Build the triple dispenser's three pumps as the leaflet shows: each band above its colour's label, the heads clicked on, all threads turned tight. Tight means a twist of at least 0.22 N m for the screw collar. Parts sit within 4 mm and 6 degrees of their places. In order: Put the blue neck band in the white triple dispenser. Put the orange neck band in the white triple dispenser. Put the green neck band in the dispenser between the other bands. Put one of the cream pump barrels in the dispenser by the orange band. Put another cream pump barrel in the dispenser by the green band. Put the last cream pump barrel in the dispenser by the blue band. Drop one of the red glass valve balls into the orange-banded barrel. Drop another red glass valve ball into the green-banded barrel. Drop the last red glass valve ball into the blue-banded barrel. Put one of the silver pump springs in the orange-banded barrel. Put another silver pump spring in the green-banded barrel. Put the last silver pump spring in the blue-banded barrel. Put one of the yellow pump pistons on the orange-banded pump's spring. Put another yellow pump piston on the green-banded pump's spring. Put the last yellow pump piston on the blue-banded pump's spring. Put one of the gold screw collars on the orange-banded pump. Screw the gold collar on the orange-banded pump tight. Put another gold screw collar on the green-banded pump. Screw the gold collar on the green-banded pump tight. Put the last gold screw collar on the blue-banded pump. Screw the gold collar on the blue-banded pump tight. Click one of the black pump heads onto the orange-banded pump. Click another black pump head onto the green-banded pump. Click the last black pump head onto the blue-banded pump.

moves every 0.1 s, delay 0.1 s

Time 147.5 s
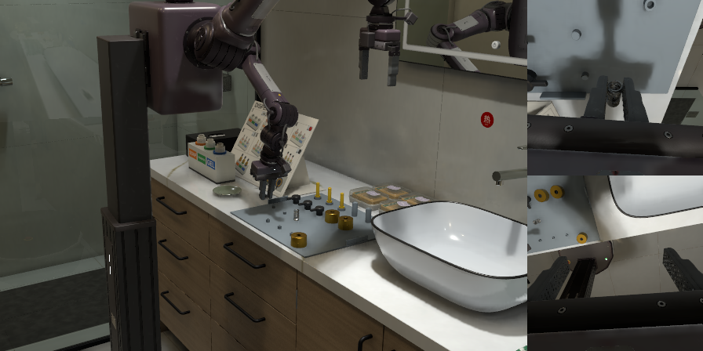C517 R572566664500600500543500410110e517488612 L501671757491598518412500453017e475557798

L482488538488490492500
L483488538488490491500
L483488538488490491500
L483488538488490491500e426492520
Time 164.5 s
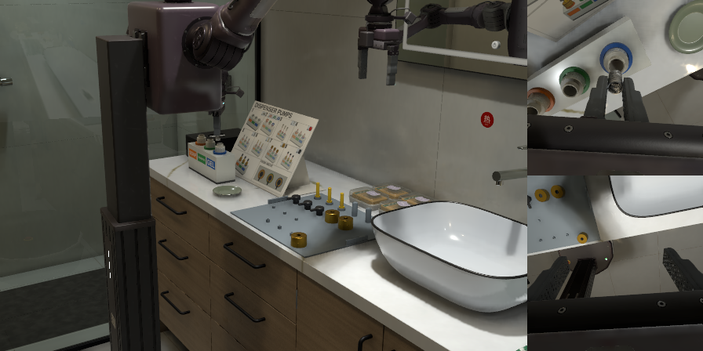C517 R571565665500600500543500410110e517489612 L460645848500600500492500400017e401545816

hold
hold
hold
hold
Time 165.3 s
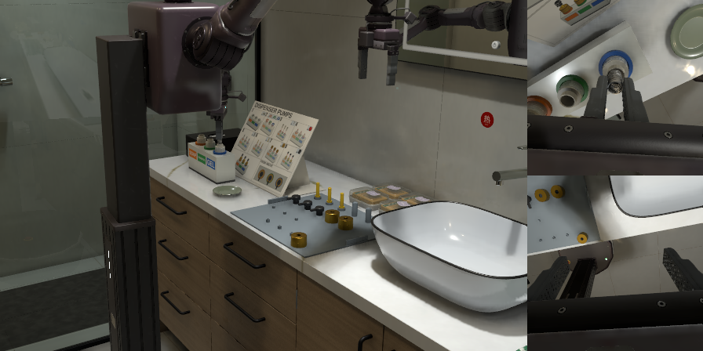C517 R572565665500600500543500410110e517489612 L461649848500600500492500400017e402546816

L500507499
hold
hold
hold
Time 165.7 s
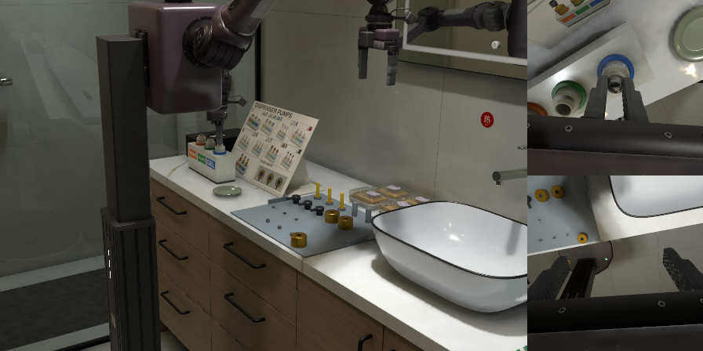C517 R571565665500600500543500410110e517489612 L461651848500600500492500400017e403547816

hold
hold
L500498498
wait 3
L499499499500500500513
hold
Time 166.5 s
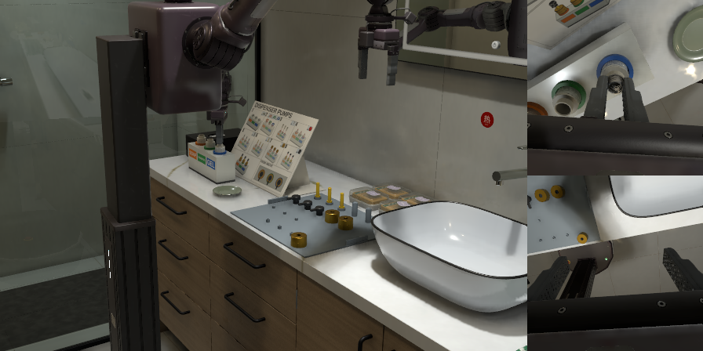C517 R571565665500600500543500410110e517489612 L461651847500600500492500400017e403547816

hold
hold
hold
hold
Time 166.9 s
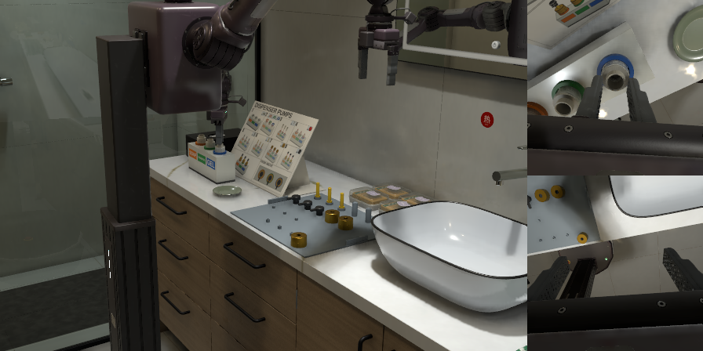C517 R571565665500600500543500410110e517489612 L461651848500600500492500400030e403547816

L500493498
L501483497500498499500
L507481490500496499500
L515487477500495499500
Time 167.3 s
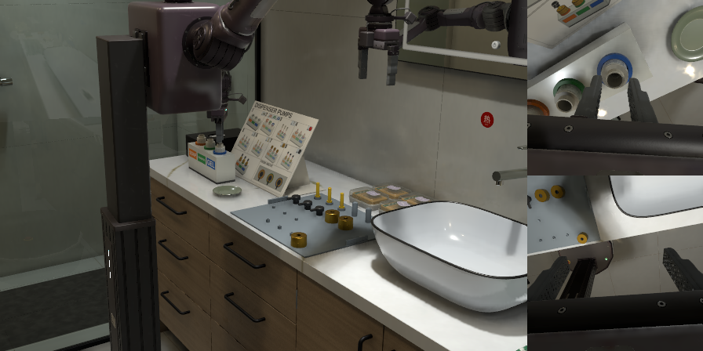C517 R571565665500600500543500410110e517488612 L461647847501600500495500400030e401545816

L524494467500494498500
L530499460500493498500
L532501456500492498500
L533502455500492497500e519507505
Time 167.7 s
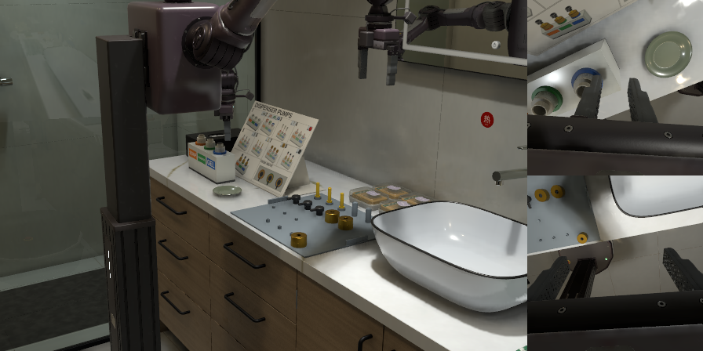C517 R571565665500600500543500410110e517489612 L473645832503600500504500400030e405547817

L533502455500492497500e523507505
L533501455501492498500
L533502455500492498500
L535502457500492497500
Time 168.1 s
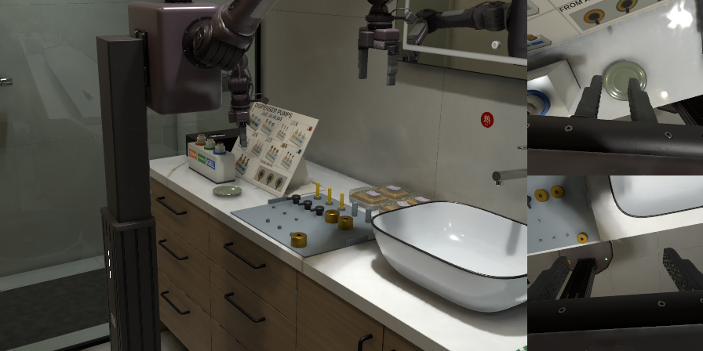C517 R571565665500600500543500410110e517488612 L486646815506600501515500401030e412550818

L537502459501492497500
L540502463501491498500
L544502469500491498500
L548502474501491497500
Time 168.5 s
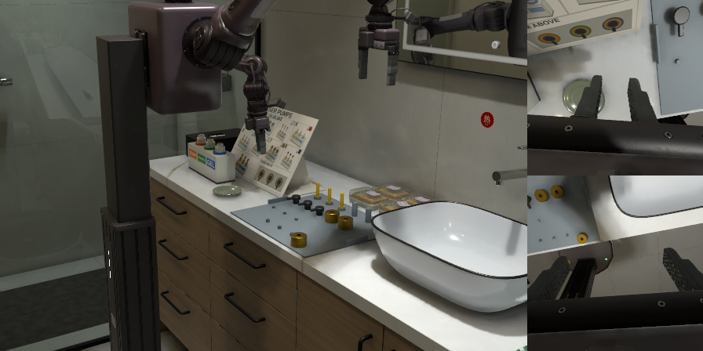C517 R572565665500600500543500410110e517489612 L502647797510599503528500404030e429557818

L550502481501491497500
L551501488501491497500
L553501493501492497500e548504481
L552501498501492498500
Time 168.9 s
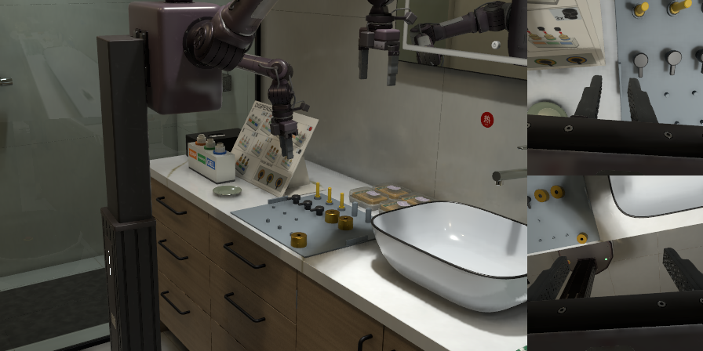C517 R572565665500600500543500410110e517489612 L528649787513599506543500410030e455563810

L544501501501493498500
L531500501501495498500
L518499501
L506499501
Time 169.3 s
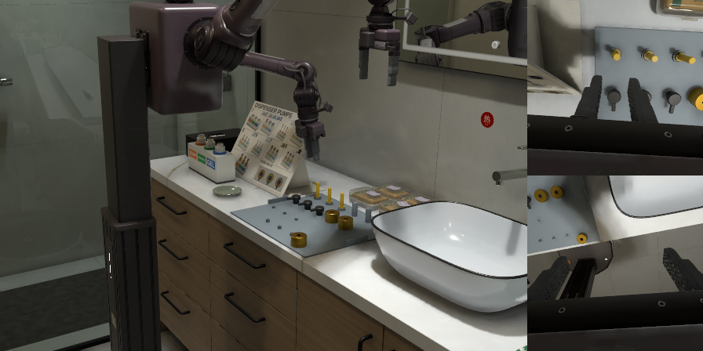C517 R572566664500600500543500410110e517489611 L546649787515599509551500414030e467563803

hold
hold
hold
hold
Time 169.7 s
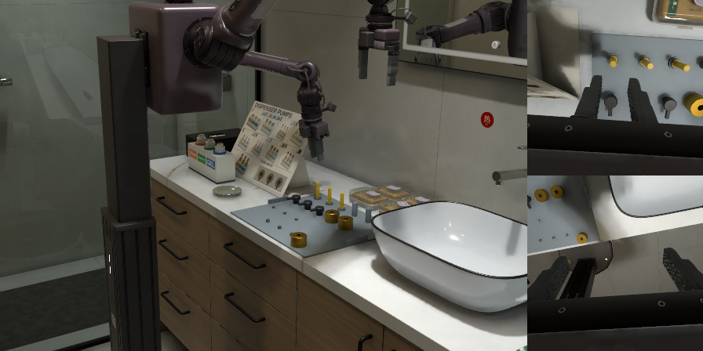C517 R572565664500600500543500410110e517489611 L547649787515598509550500414030e467563803

hold
L498501501
hold
hold
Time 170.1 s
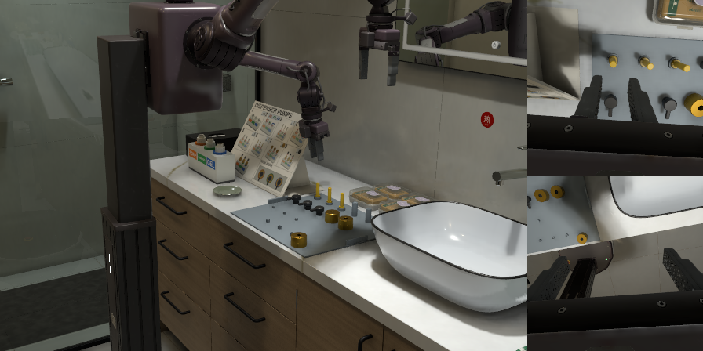C517 R572566664500600500543500410110e517489612 L546650788515598509550500414030e467563803

hold
L502508502
L505517505
L504521504
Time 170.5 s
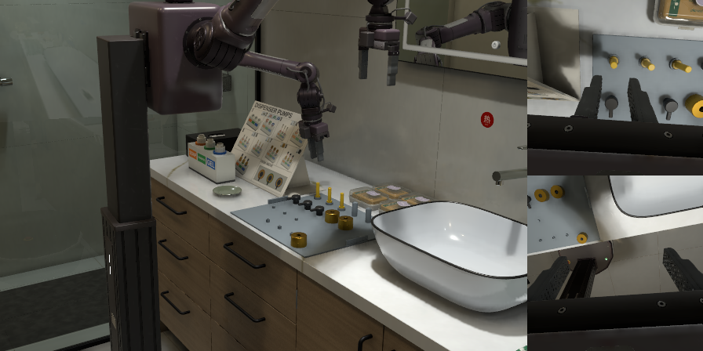C517 R572565664500600500543500410110e517489612 L547653788515599509550500414030e468565801

L502521502
L499523500
L498522500
L498522500
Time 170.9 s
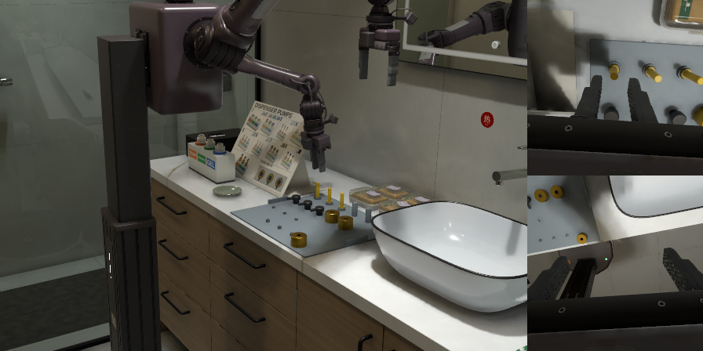C517 R572566664500600500543500410110e517489611 L549663789515599509550500414030e470569798

L499522500
L499521500
L499518500500500500477
L499512500
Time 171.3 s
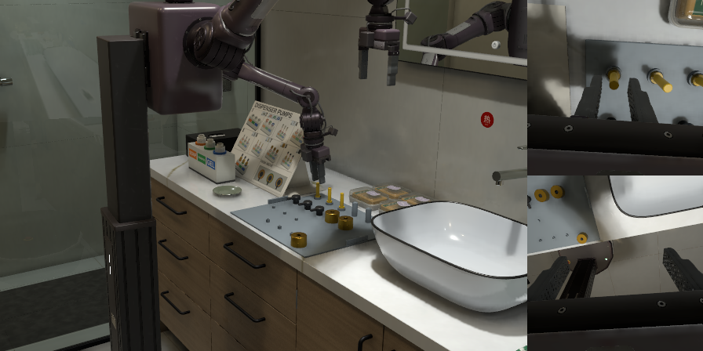C517 R572565664500600500543500410110e517489611 L549672789515599509550500414030e471572795

L498507499
L498503500
hold
hold
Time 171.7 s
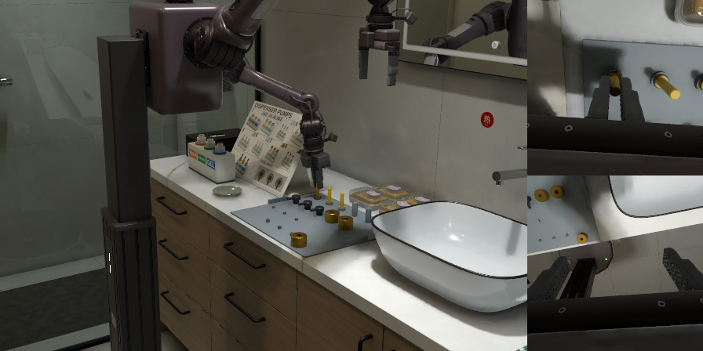C517 R572565664500600500543500410110e517489611 L549676789515599509550500414011e472574794

L498500500
L498500500500500499496
hold
hold
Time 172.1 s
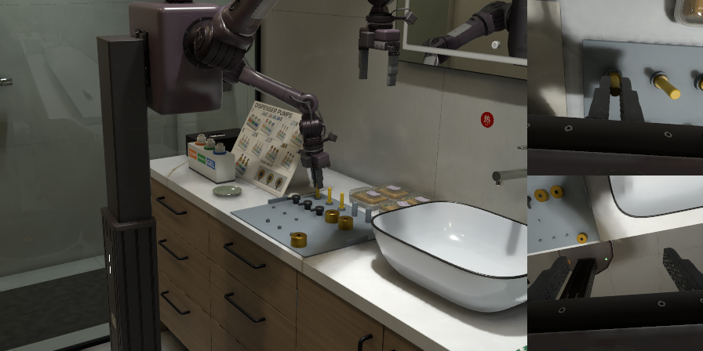C517 R572566664500600500543500410110e517489612 L549676789515598509550500414011e471574794

L499489500
L499475500
L499460500
L497451500500499501504
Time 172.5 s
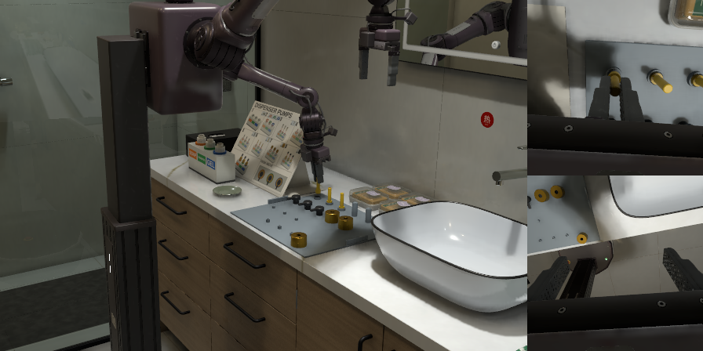C517 R572566664500600500543500410110e517489612 L549668789516598509550500414011e470572796

L495446501
L490447501500500500500
L477456504e482481519
L463467507e474476523
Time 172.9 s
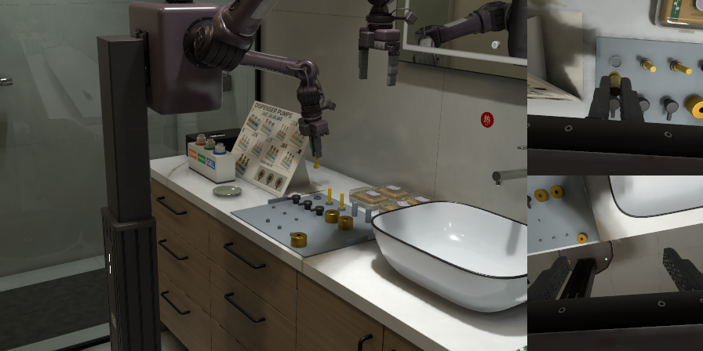C517 R572566664500600500543500410110e517489611 L544644790516598509551500414011e464561806

L452480509e467474524
L446491510e458483522
L444497512e454493517
L445498514e452495513
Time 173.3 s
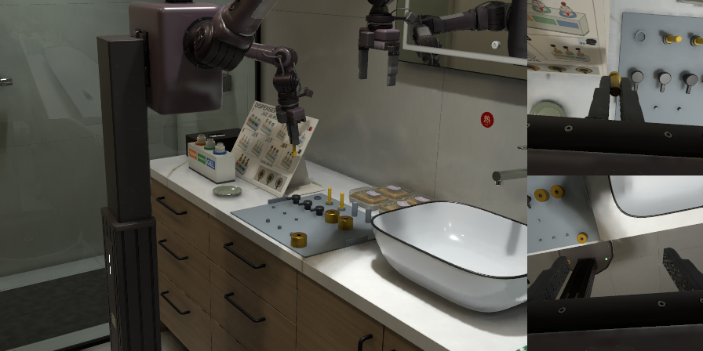C517 R572565664500600500543500410110e517489611 L525638794516598509551500414011e450553814

L448498518e450492510
L450497523
L452497527
L455496531
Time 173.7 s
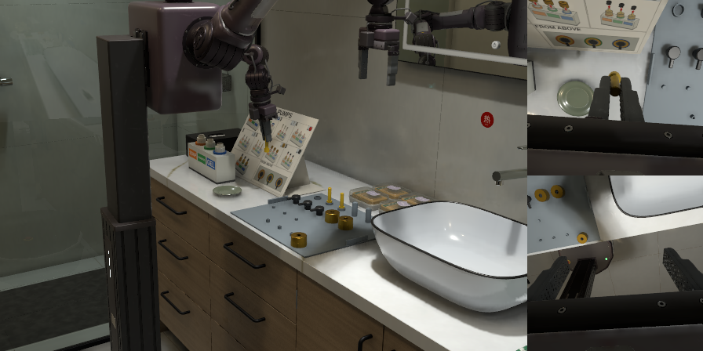C517 R572565665500600500543500410110e517488612 L500637805515598509551500414011e421549819

L458496535
L461497538
L464497540
L466496542
